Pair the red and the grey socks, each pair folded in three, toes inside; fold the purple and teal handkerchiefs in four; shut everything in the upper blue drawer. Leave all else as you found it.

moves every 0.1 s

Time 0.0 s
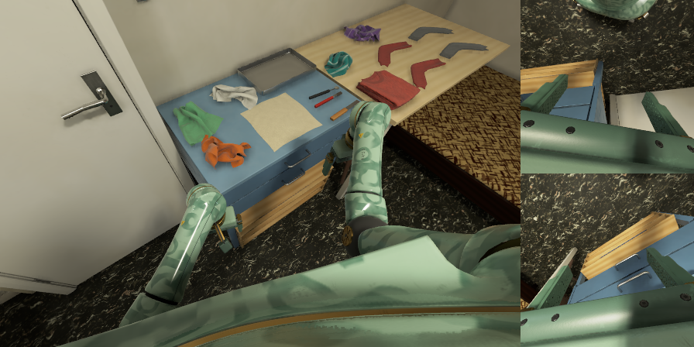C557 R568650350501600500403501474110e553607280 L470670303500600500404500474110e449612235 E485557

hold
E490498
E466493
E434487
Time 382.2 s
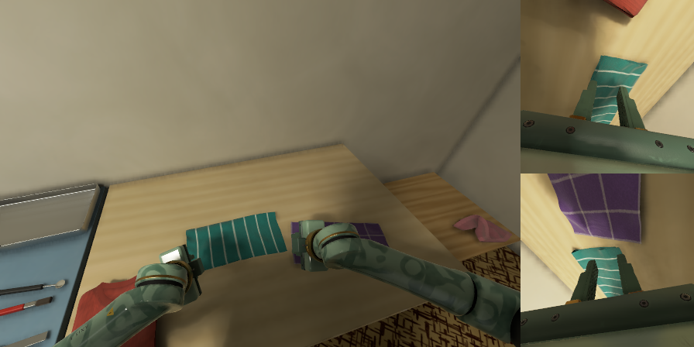C541 R527640333476582551498552415030e602594269 L458640318495582556459447574031e405610242 E500542

R514494502490515504504 L506494507493488493503
R514494502490514504500 L506494507493488493500
R513494502490514503503 L507494506494488493503e524507508
R513494502491515503500 L507494506494488493500
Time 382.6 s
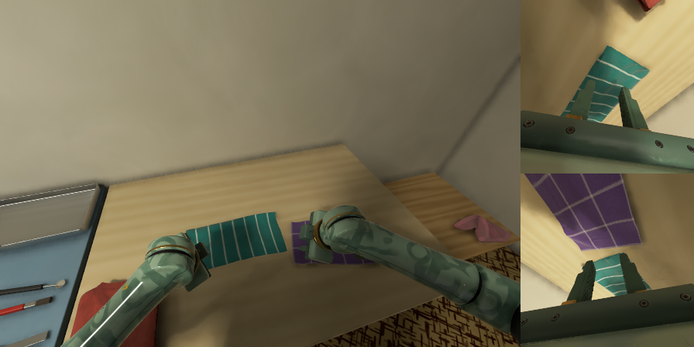C541 R533638334482588543475539411037e603592270 L461638321495588547440460569037e416614245 E500542

R513494501491515504503 L506494507494488492504
R514495501490514504500 L506494507494488493500
R513495501490514504503 L507495507494488493500
R513498503492515503500 L508499509494486494500
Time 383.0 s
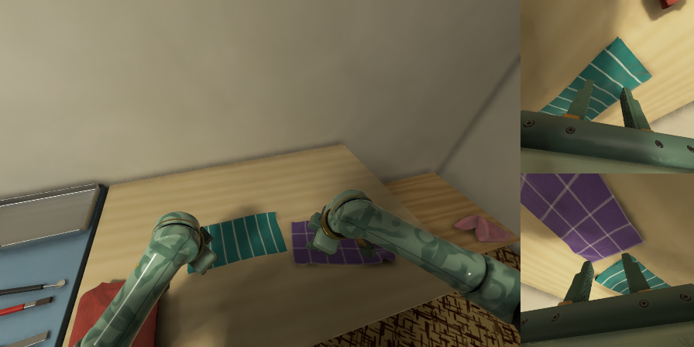C541 R539636335485593534454524415043e604590272 L464636324497593537424474560041e427616249 E500542

R513502504494516501500 L509502511495485496504
R512504504495516501500 L510504512495485497500
R512505503495516501504 L510504512495485497503
R512504503494516500500 L510504511496485497500
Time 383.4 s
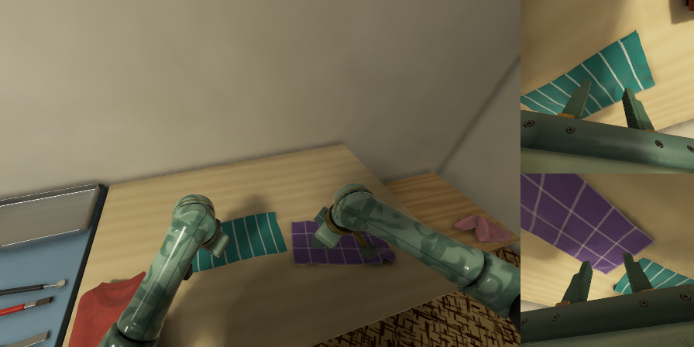C541 R544638337491595529434516427047e604590273 L468638329495596528411483542048e440615254 E500542

R512504504494516501500 L509504512496485497500
R512504504495516501500 L509504512495484497500
R512504504495516501505 L510504511495484496505
R512503504495516501500 L511503511496485496500
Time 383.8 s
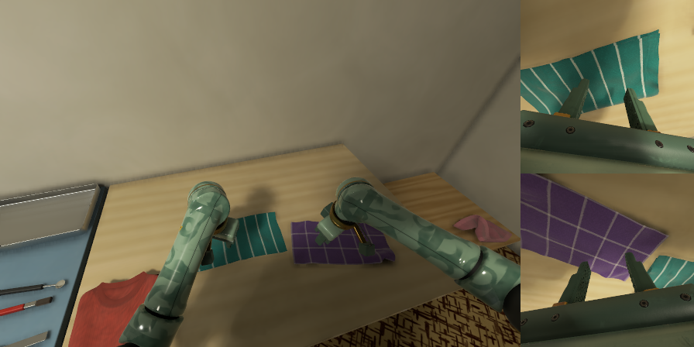C541 R550640339495597523417509445052e603589274 L472641335494598519403490520053e451613260 E500542

R512504503495515500500 L510504511496485497500
R511504503494515500500 L510504512496485497500e512489516
R511504503494516501504 L511504512496485496505e510489517
R512503503495516501500 L510503512495485496500
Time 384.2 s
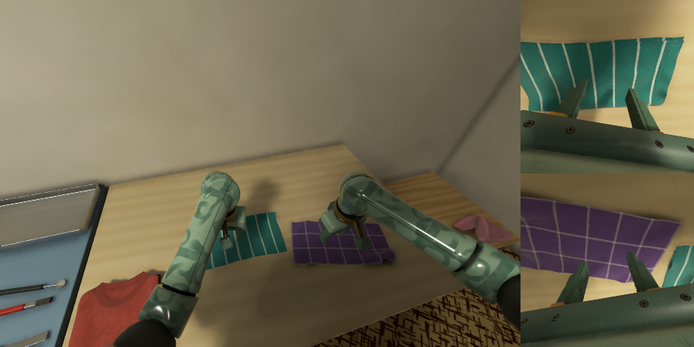C541 R555642340499599515406504466056e601589276 L477643340496599511400496497058e457608267 E500542

R512503503495516501500 L510503511495485497500
R512504503495516501500 L511503511496485497500
R511504503495516501504 L510504510496486497500e503488516
R511504503495516501500 L506502506498492498500e499492511
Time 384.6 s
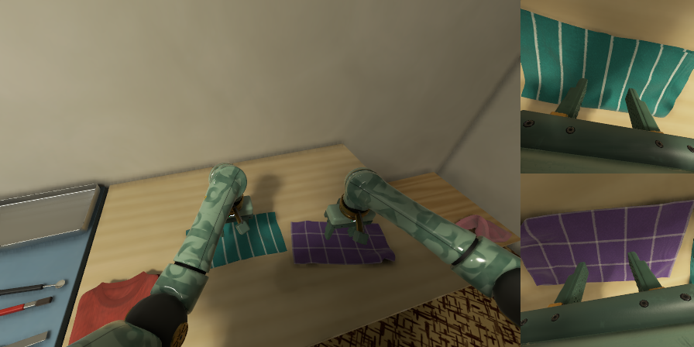C541 R560644341500600507401501490060e601588277 L482645345498600503403499477058e461602274 E500542

R510503503495515501500 L501500502500498499503
R506501502497509500500
R502500500
hold
hold
